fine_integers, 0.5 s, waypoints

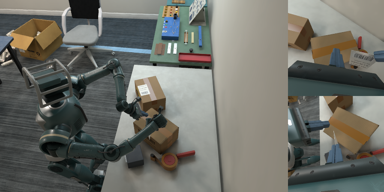R 569 -32 301, -20 51 -84, 97 2 -22, 0. L 533 72 267, 68 20 -71, 28 -96 0, 0. Base. Camera 549 -895 1496, -2 68 -73, 100 -2 -4
56903,-3248,30124,-18677,-17950,-2889,0,53299,7176,26723,-27770,-3928,-11525,0,0,0,0

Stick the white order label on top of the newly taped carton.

56916,-2039,27876,-19697,-6350,-2888,0,53277,6725,26622,-27727,-4093,-11487,0,0,2,1
